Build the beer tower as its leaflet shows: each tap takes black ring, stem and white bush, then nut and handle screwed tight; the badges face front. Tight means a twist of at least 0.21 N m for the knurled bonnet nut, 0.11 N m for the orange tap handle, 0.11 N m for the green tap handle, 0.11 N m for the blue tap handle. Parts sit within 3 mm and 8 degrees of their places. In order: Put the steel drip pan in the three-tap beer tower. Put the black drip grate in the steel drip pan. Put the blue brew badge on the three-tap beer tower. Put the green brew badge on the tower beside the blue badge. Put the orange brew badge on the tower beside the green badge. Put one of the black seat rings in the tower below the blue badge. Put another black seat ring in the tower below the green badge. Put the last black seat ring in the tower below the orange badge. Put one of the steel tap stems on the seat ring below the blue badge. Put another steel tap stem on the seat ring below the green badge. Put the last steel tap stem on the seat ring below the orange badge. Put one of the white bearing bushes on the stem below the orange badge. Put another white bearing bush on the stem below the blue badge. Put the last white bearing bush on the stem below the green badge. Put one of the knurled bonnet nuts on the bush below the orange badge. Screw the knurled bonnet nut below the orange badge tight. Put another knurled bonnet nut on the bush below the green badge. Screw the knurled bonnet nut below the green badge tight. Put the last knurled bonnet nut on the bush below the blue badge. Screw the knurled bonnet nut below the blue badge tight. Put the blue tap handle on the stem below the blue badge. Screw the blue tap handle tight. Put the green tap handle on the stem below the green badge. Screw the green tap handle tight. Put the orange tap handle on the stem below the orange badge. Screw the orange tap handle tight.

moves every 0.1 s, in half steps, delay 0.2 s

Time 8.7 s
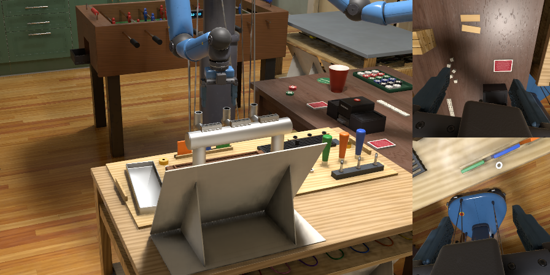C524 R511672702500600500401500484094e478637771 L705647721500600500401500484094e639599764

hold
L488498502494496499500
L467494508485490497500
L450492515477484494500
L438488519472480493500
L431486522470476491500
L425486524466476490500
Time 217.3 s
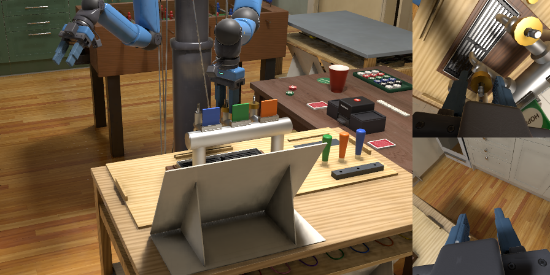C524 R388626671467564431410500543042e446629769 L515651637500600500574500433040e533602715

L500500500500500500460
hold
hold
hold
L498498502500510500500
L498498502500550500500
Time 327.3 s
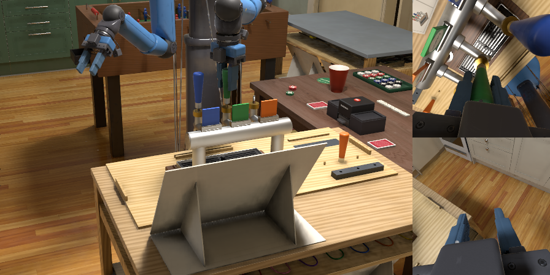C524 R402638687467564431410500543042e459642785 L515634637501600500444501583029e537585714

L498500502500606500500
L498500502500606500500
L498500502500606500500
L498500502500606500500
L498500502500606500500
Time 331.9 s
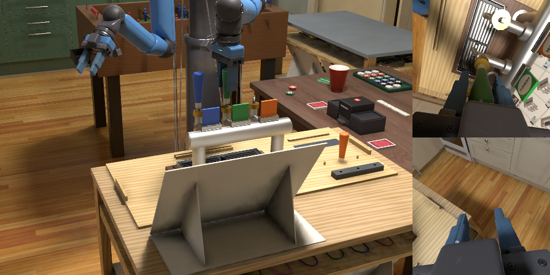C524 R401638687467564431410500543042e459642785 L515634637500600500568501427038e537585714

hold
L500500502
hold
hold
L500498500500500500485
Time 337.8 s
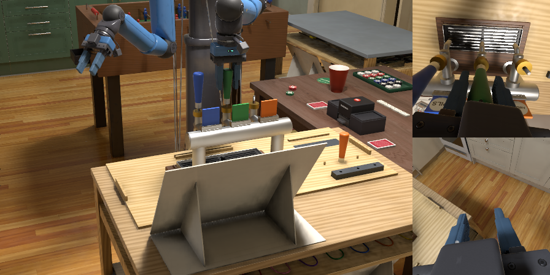C524 R401638688467564431410500543042e459642785 L515634637500600500596500529038e537585714

L500498500500402500500
L500498500500400500500
L500500500500400500500
L500500500500400500500
L500498500500400500500
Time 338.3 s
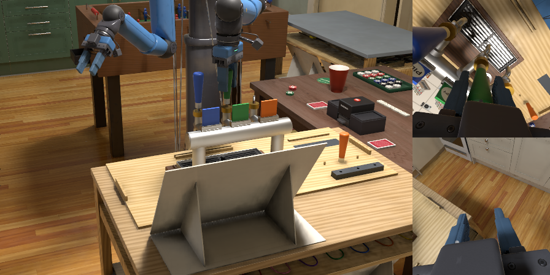C524 R401638688467564431410500543042e459642785 L515634637500600499535500594038e537585714

L500498500500400500500
L500500502500402500500
L500500502500402500500
L500500502500400500500
L500498500500400500500
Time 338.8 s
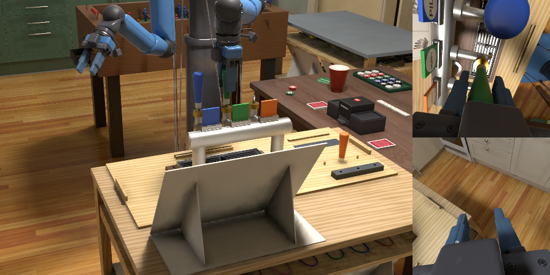C524 R401638687467564431410500543042e459642785 L515634637500600500445501583038e537585714

L500500500500400500500
L500500500500400500500
L500500500500400502500
L500498500500400502500
L500498502500402500500
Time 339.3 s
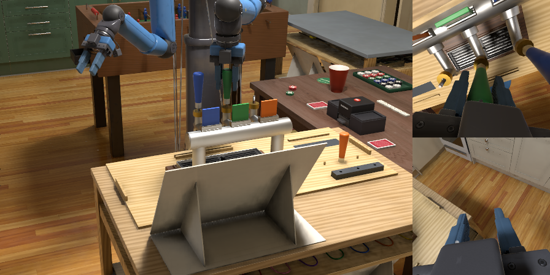C524 R401638687467564431410500543042e459642785 L515634637501600500400501503038e537584714

L500500502500402500500
L500500500500400500500
L500500500500400500500
L500498500500406500500
L500500500500438500500
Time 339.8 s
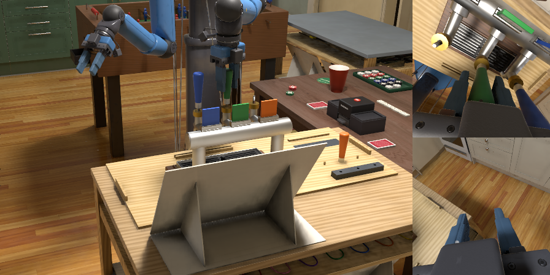C524 R401638687467564431410500543042e459642785 L515634637500600500447500415038e537584713

hold
hold
L500498502500500500500
hold
hold
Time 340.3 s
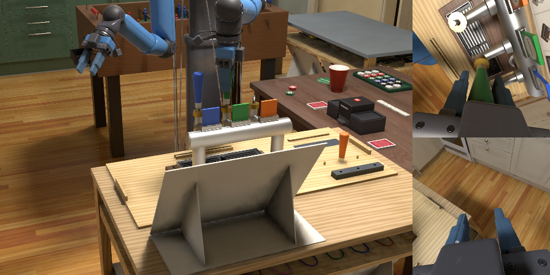C524 R401638687467564431410500543042e459642785 L515634637500600500472500404038e537584714

L500500500500500500485
hold
hold
hold
L500500500500506500500
L500500500500540500500
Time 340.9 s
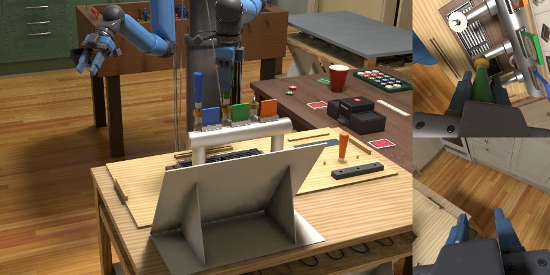C524 R401638687467564431410500543042e459642785 L515634637500600501473501404029e537584713

L500500500500578500492
L500500500500596500500
L500500500500600500500
L500500500500602500500
L500500500500602500500
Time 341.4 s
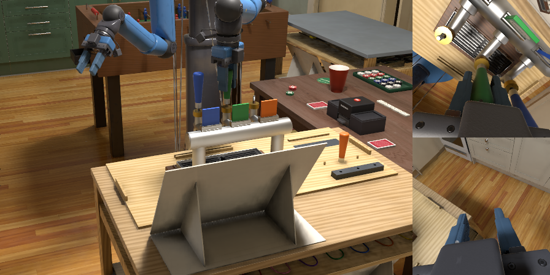C524 R401638688467564431410500543042e459642785 L515634637500600501424501435029e537584713

L500500500500602502500
L498500500500602502500
L498500500500602500500
L498500500500600500500
L498500500500600502500
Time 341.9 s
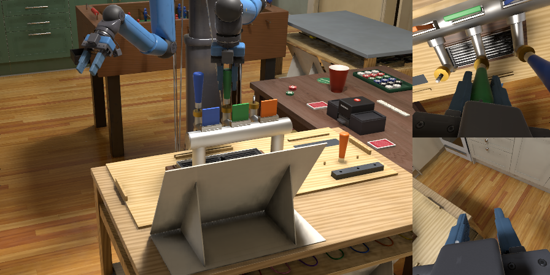C524 R402638688467564431410500543042e459642785 L515634637501600500404501526029e537584714

L498500500500602502500
L498500502500602500500
L498500502500602500500
L498500502502602500500
L498500502500602500500
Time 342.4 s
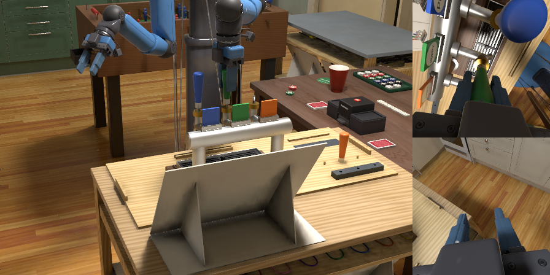C524 R402638687467564431410500543042e459642785 L515634637500600499476501597029e537585714

L498500502500602500500
L498500502502598500500
L498500502500576500500
L498500502500552500500
L498500502500540500500
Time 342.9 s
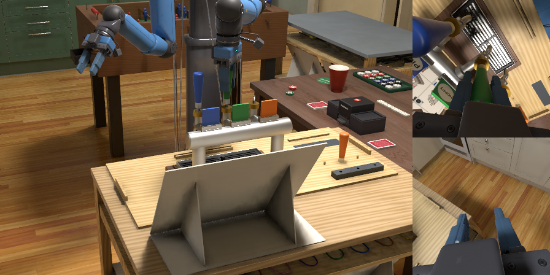C524 R401638687467564431410500543042e459642785 L515634637500600500556500583029e537585714

L498500502500538500500
L498500502500538500500
L500500502500536500500
L500500500500524500500
hold
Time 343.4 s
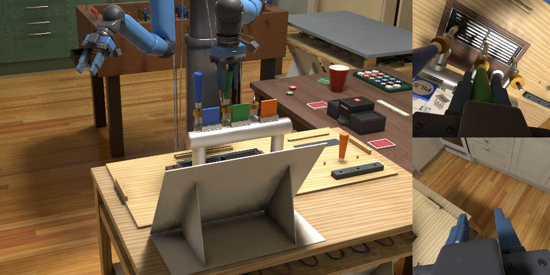C524 R401638687467564431410500543042e459642785 L515634637500600500582501557029e537585714

hold
L500498500500502500513
hold
hold
hold
hold
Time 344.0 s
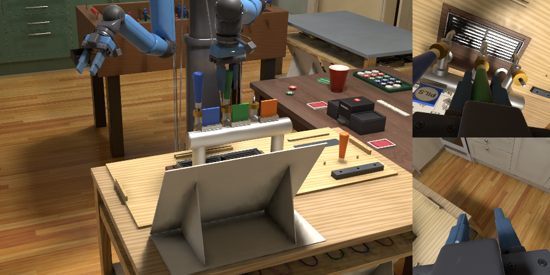C524 R401638687467564431410500543042e459642785 L515634637500600500586500551029e537585714

hold
L500500502
L492494514
L485486527
L478480538
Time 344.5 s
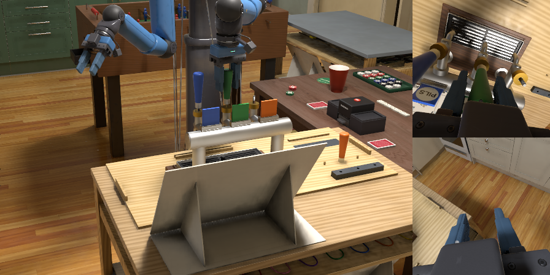C524 R401638687467564431410500543042e459642785 L515634638499600500586501551042e537586714

L476480545
L491506550495486505500
L514538554488472510500
L531562559484462513500
L540568562480456516500
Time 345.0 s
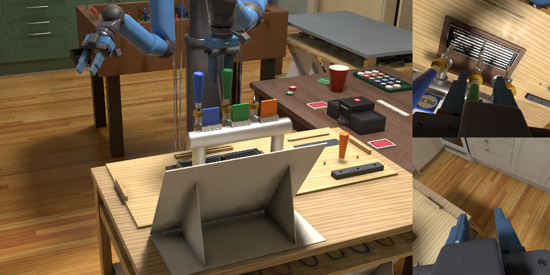C524 R401638687467564431410500543042e459642785 L512634651496600494580507559042e538604725

L549566560482450513500
L560560554486444511500
L574552540489440508500
L585542523493438507500
L593532510499436508500
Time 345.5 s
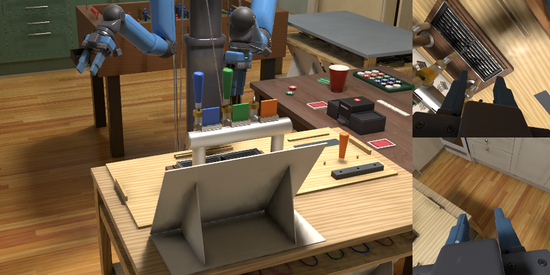C524 R402638688467564431410500543042e459642785 L527651666493597475541526588042e549629750

L600524501502436510500
L603518496504436511500
L603516494504436511500
L601514494502436510500
L599514495500436510500
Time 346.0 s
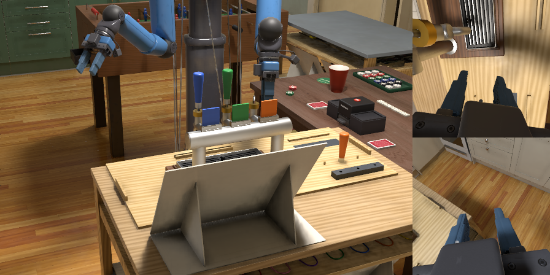C524 R401638687467564431410500543042e459642785 L554658666499597474480525595042e559632755

L599518495500436510500
L599520495501436508500
L597524497505436505500
L591528500507436505500
L586532501509438506500
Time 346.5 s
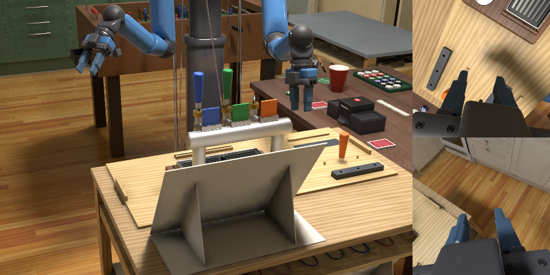C524 R401638688467564431410500543042e459642785 L582663664506597477427520565042e567631753

L582532502512440508500
L576536505514442510500
L572538505514442512500
L562532505512448510500
L551526503510456510500
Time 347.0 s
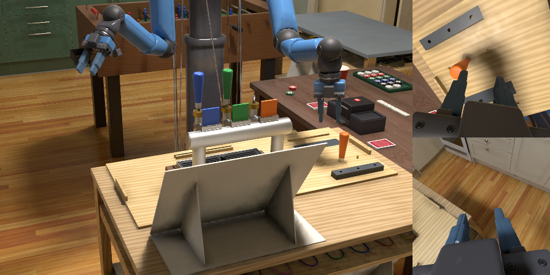C524 R401638688467564431410500543042e459642785 L604673665506600493401507515042e577625745

L537520502508468509500
L525512502505480505500
L513506502500490502500
L504500501500496500500
hold
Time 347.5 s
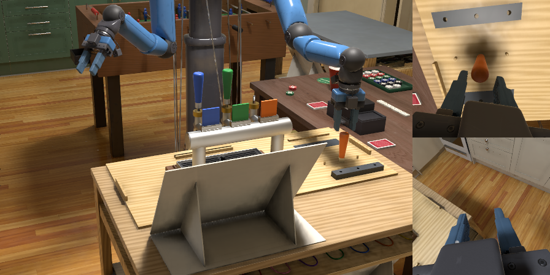C524 R401638687467564431410500543042e459642785 L613678666500600500401500488042e583620740

hold
L500512500
L500524500
L500536500
L500546498
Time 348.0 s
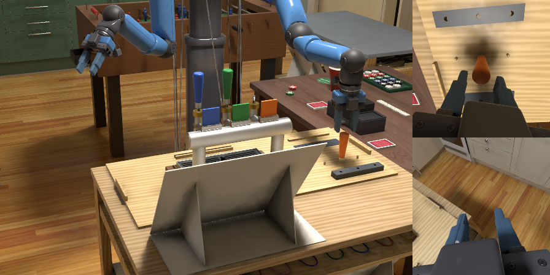C524 R401638688467564431410500543042e459642785 L613682666500600501401500488042e583619739

L500552500
L500552500
L500542502
L498528500
L500514500
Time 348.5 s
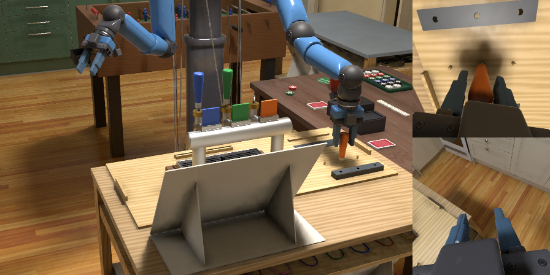C524 R401638687467564431410500543042e459642785 L613694666500600501401500488042e584618737

hold
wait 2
L500500500500500500460
L500500500500500500460
L500498500498500500460
hold
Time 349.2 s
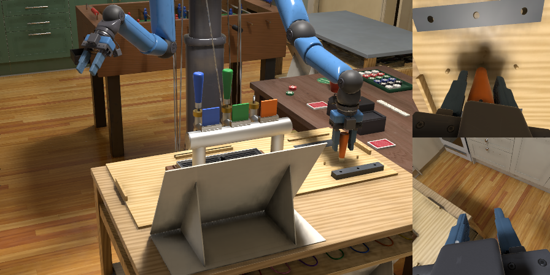C524 R401638688467564431410500543042e459642785 L613696665500600501401500488042e584617737

L500500500500500500500
L500500500500500500469
L500496500
L500478500
L500462500
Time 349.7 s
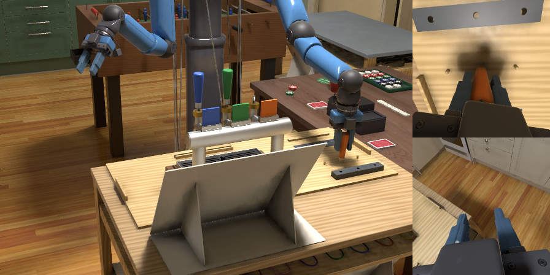C524 R401638688467564431410500543042e459642785 L613696666500600500401500488029e584618738

L498472502
L498490502
hold
hold
hold
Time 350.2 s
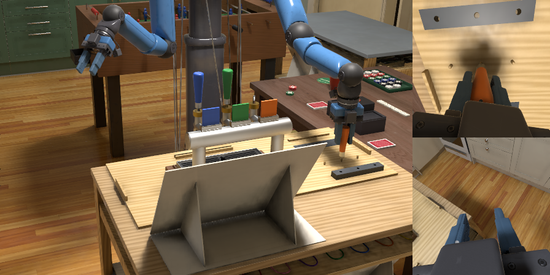C524 R401638688467564431410500543042e459642785 L613690666500600500401500488029e583619739

hold
hold
L500496500
R500488500e500490500 L500488500e500488498
R500472500e500472500 L500472500e500472498
R500460502e500460500 L500458500e500460500
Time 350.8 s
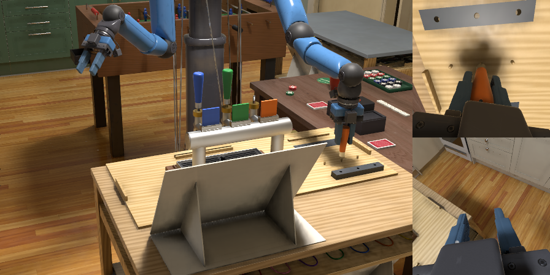C524 R401637687467564431410500543042e459641784 L613689665500600500401500488029e583618739

R500454502e500458498 L500454502e500458500
R500456502e500458498 L498456502e500458500
R500466500e502460502 L500466500e500460498
R500484500e503478504 L500482500e500476498
hold
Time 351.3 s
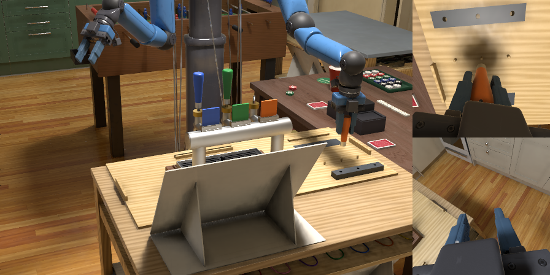C524 R402626688467564431410500543042e459630784 L613679666500600500401500488029e583607739

hold
hold
hold
L481482495500484500500
L461464487500468500500
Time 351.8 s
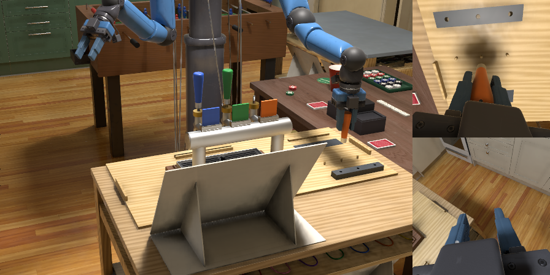C524 R402625687467564431410500543042e459629785 L613678665500600500401500488029e583606739

L444448480500454500500
R498500500 L433438477500444500500
L429434476500440500500
L429434476500440502500
L429434476500442502500
